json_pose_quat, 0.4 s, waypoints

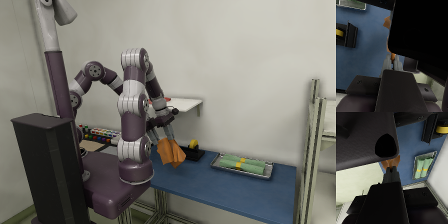R 377 -156 1060, 11 -24 -97, 99 0 11, 5. L 375 -67 1019, 4 -45 -89, -100 0 -5, 10. Base. Camera -502 -695 1480, 82 51 -27, 51 -86 -6
{"right": {"position": [0.377, -0.156, 1.060], "rotation": [0.122, 0.707, 0.695, -0.045], "gripper": 0.005}, "left": {"position": [0.375, -0.067, 1.019], "rotation": [0.148, 0.685, -0.690, 0.182], "gripper": 0.010}, "base": [0.000, 0.000, 0.000]}

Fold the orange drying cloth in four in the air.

{"right": {"position": [0.379, -0.168, 1.054], "rotation": [0.179, 0.702, 0.681, -0.108], "gripper": 0.000}, "left": {"position": [0.379, -0.093, 0.994], "rotation": [0.240, 0.661, -0.661, 0.263], "gripper": 0.005}}
